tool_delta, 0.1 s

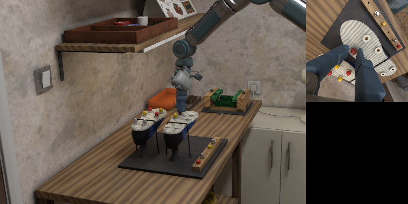R 86 559 1750, -9 100 -2, 9 -1 -100, 23. Camera 1557, -1 29 96, 100 5 0

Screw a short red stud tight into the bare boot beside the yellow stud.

R505499499500504442500
